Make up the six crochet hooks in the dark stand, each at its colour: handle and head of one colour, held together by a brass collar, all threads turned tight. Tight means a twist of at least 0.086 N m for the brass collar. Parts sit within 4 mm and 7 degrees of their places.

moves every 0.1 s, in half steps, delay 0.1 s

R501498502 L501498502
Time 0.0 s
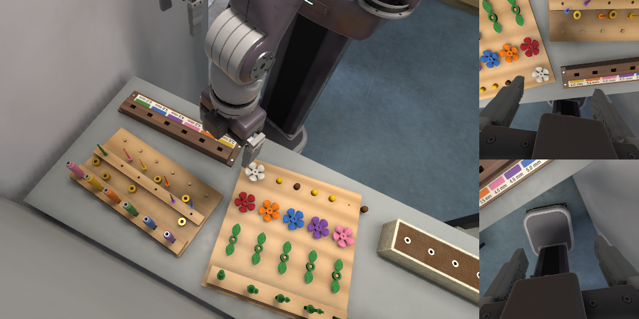C565 R478614389500600499429500570094e492492412 L508615310501600501429500570094e540504341

L511498504
L523496508
L546492517
L574490525
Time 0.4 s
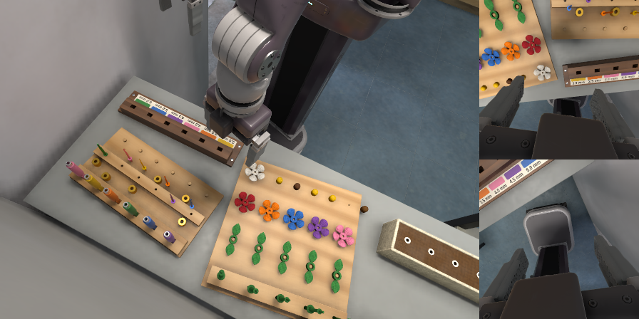C565 R478614389500600499429500570094e492492412 L513615312501600501429500570094e543502342

L594488532
L602486535
L607486537
L607486537
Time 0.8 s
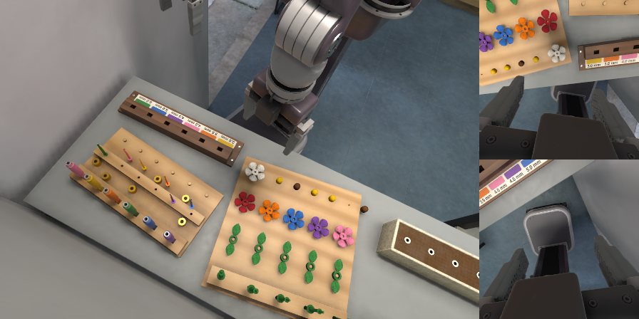C565 R478614390500600499429500570094e492492412 L533612318500600500429499570094e555494345

L607486537
L606486535
L606486535
L609488536
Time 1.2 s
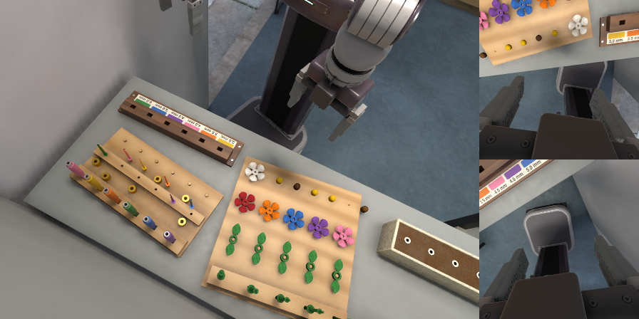C565 R478614389500600499429500570094e492492411 L555610325499600501429499570094e568488350

L606488535
L600486536
L582488528
L556492519
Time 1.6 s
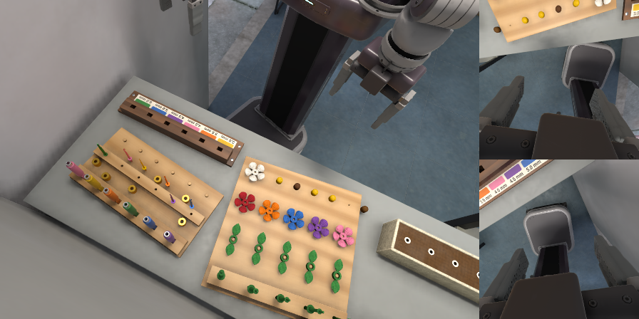C565 R478614390500600499429500570094e492492411 L575607332499600500429499570094e579485357

L531496511
L513498505
hold
hold
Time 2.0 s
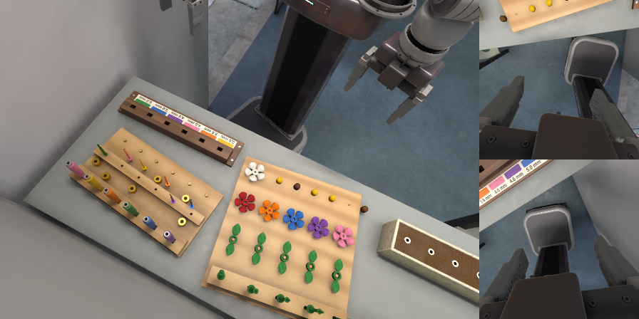C565 R478614389500600499429500570094e492492411 L579607333500600501429499570094e581484358

L501498502499500498500
hold
B501501500
B507505500
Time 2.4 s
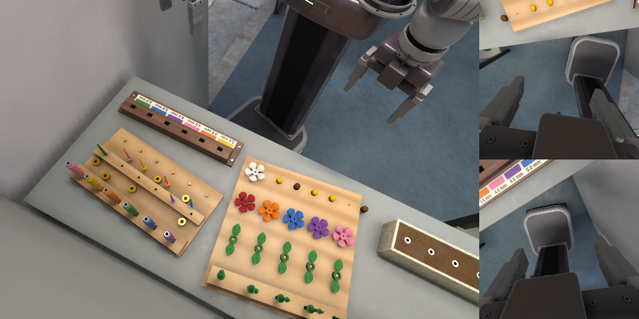C565 R478614389500600499429500570094e492492411 L579607333501600500429500570094e580484358

L500500500 B517513500
B528523500
B537531499
B544536499
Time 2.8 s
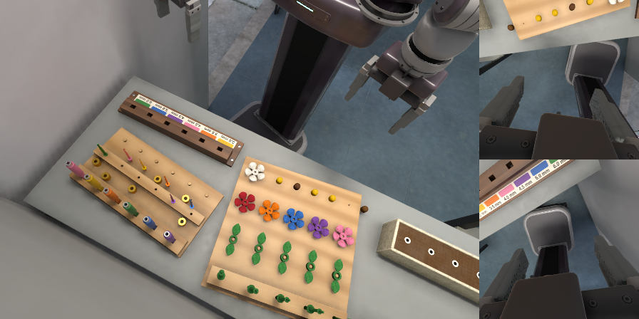C565 R477614377500600499429501570094e491493398 L577607321501600500429500570094e579484344

B548539499
B549539500
B546537500
B540532500
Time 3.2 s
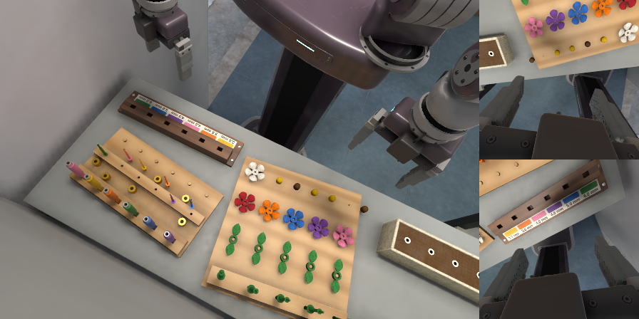C565 R474614350500600500429500570094e488492373 L575607294501600501429500570094e576484319

B532526499
B522518500
B511509500
hold
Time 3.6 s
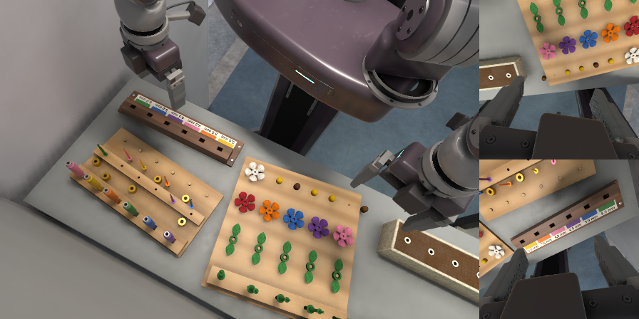C565 R473614337500600500429500570094e487492360 L573607281501600501429500570094e575484306

hold
hold
hold
hold
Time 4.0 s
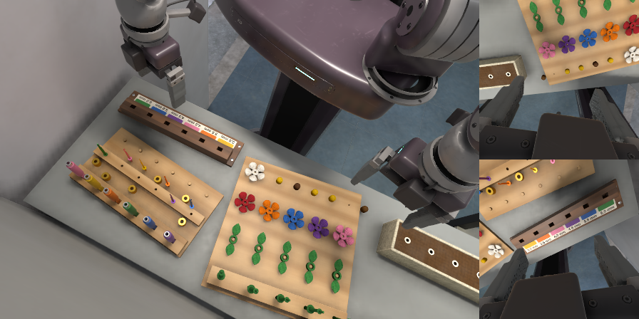C565 R473614339500600499429500570094e487492360 L573607282501600500429500570094e575484306

R501500497
hold
hold
R486504488500500500460
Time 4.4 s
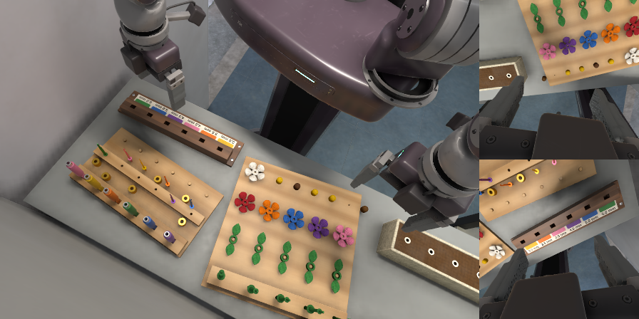C565 R473614338500600499429500570094e487493360 L573607282501600501429500570094e575484306

R470512470502500499460
R451522447502500499460
R435528430500500500470
R424532419
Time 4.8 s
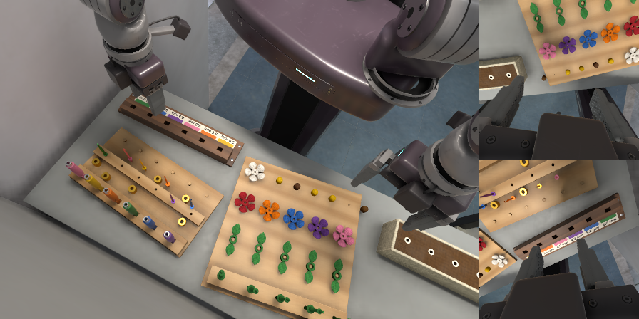C565 R464619328500600501429500570028e481499353 L573607282501600500429500570094e575484306

R421534416
R421534416
R423534416
R423536417
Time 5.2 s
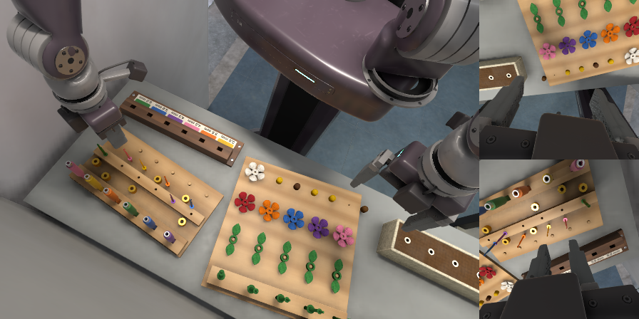C565 R448626310501600501429500570028e471513343 L573607282501600500429500570094e575484306

R428536424
R448536444
R468532466
R486520487
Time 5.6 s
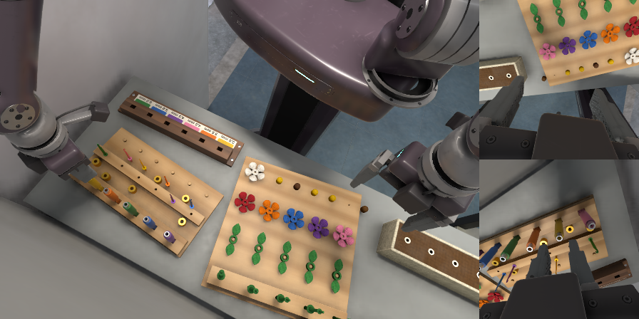C565 R436633298501600501429500570028e466528337 L573607281501600501429500570094e575484306

R497506497
hold
hold
hold
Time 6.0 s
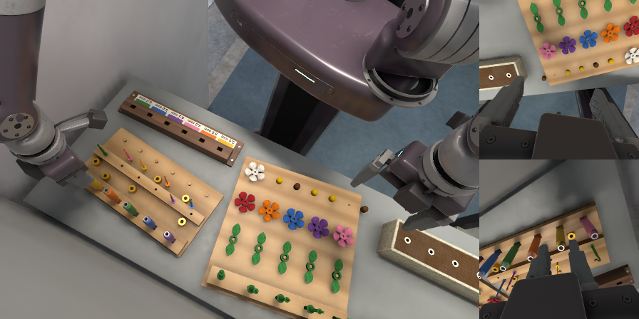C565 R436634297500600500429500570028e465529337 L573607282501600501429500570094e575484306

hold
hold
R501496502
hold
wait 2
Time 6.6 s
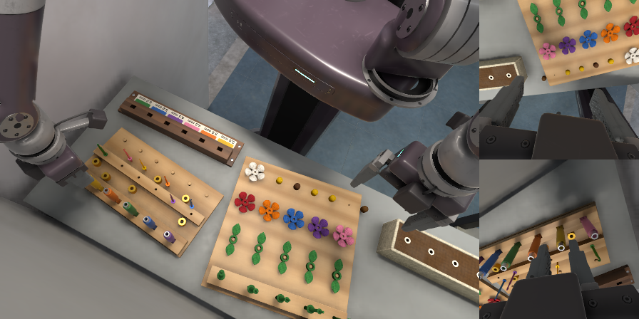C565 R436634297500600500429500570028e465528337 L573607282501600501429500570094e575484306

R503500507
R506504513
R505508511
R503518507
R502540504
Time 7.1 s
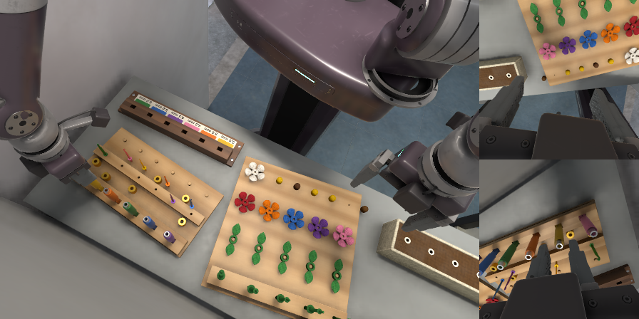C565 R436636299500600500429500570028e465529337 L573607282501600501429500570094e575484306

R501560502
R501550502
R501526502
R501508502
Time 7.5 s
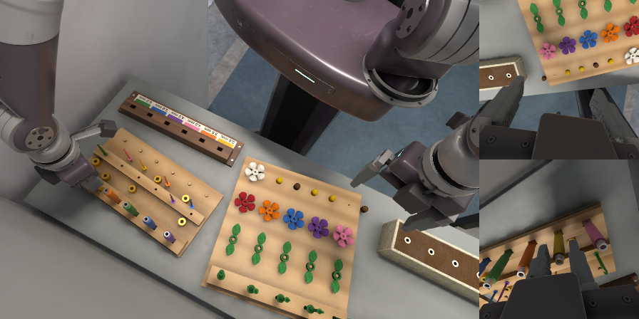C565 R436646299500600500429500570028e464537335 L573607281501600501429500570094e575484306

hold
R501498502
R501498502500500500472
hold
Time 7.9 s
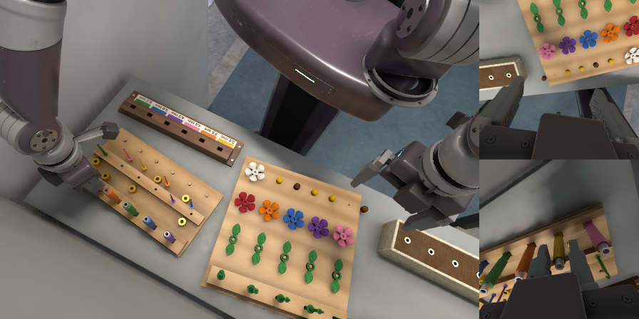C565 R436646299500600500429500570028e464537335 L573607282501600501429500570094e575484306

hold
R501498502
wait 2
R500478500
R500454500
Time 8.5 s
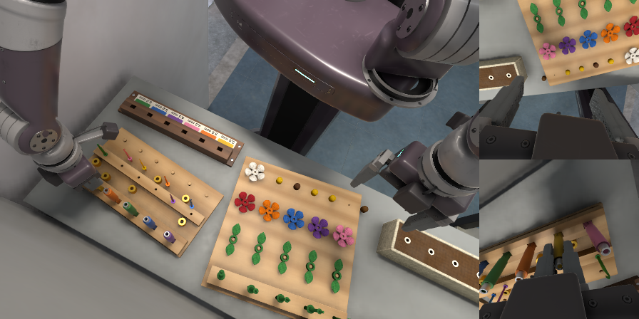C565 R437646299500600500429500570014e464536335 L573607282501600501429500570094e575484306

R506422504499498498500
R519404509499496498500
R546402522500496500500
R572418532502496499500
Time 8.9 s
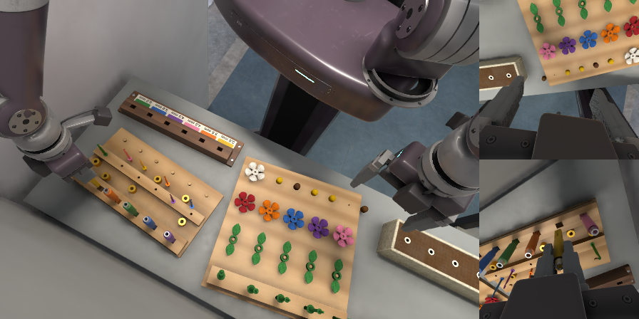C565 R439630300500600499428501569014e469520340 L573607282501600501429500570094e575484306

R594448542502496499500
R607476546502496499500
R612498548501496497500
R613512550501496497500
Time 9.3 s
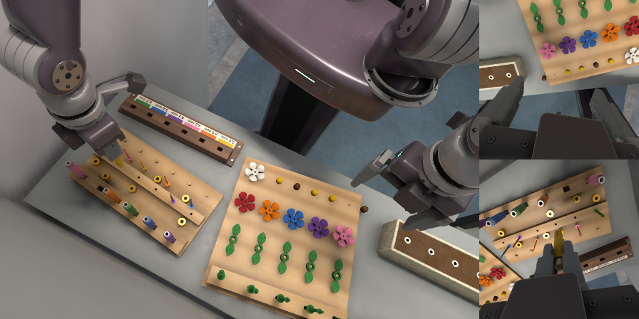C565 R459621308499600499426500567014e481507344 L573607282501600501429500570094e575484306

R611520550501496497500
R611522550499496498500
R613522550500496500500
R613522550502496499500
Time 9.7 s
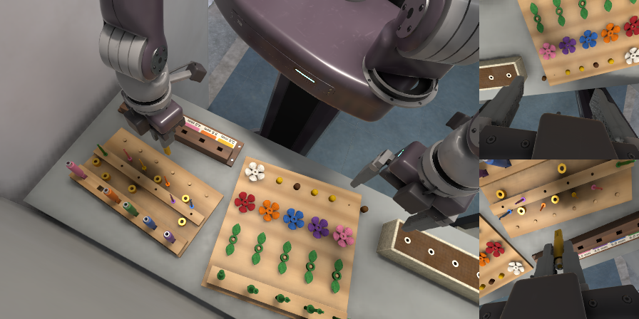C565 R481625317500600499424500565014e493504343 L573607282501600501429500570094e575484306

R605530547501496497500
R592540543499496498500
R564544532499496498500
R536542517499496498500
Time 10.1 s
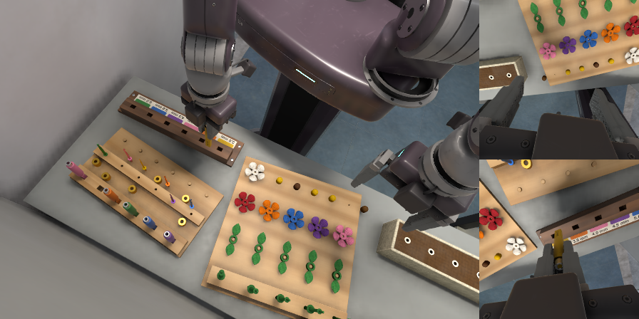C565 R502632326500600500422500563014e504508340 L573607282501600501429500570094e575484306

R514526507
R503508503500498500500
hold
hold
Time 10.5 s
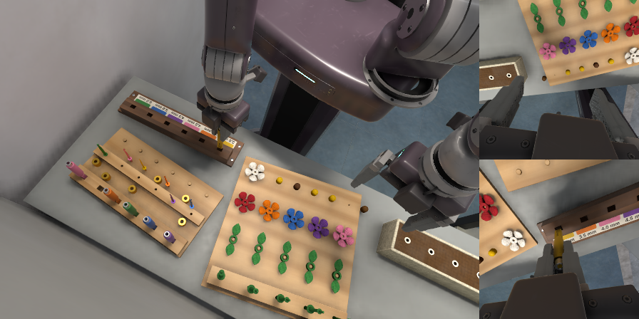C565 R505637327500600500421500561014e505511338 L573607282501600501429500570094e575484306

R500508504
R500518504
R499520503
R498518501e498518501 Le499500498
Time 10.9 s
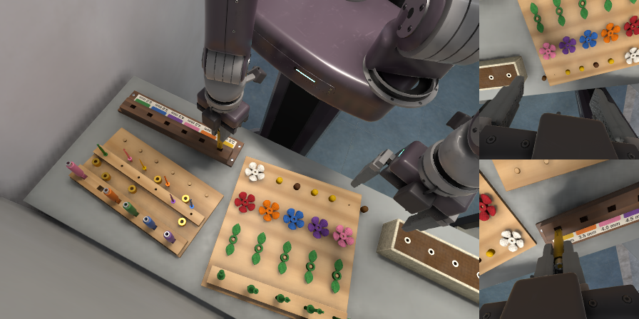C565 R505639328500600500421500561014e505514336 L573607282501600501429500570094e575484306

R499520503e501522506 Le498500496
R499526503e500528504 Le498500496
R500524504e500526500 Le498500496
R499518503e499520498 Le498500496
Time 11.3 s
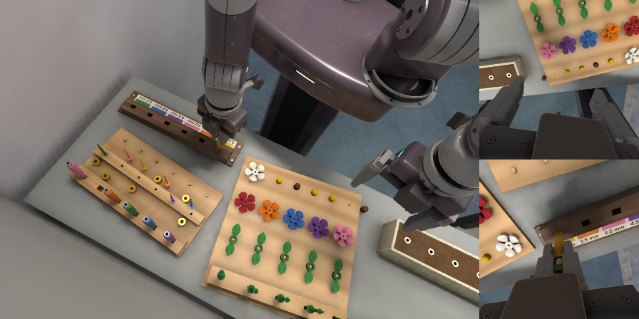C565 R505644327500600500421500561014e505519337 L573607282501600501429500570094e575484305

R499512503
R499508503
R500504504
hold
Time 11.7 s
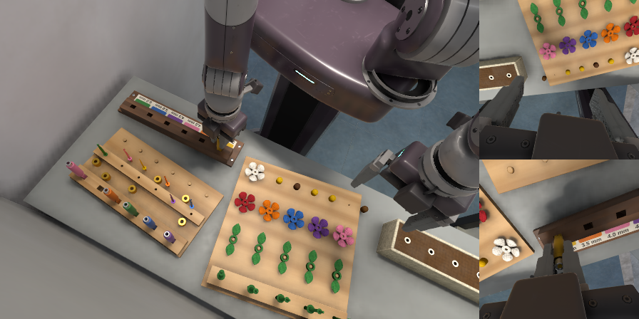C565 R505647327500600500421500561014e505521337 L573607282501600501429500570094e575484305

hold
hold
hold
R499500503500500500514e499502509 Le499500498
hold
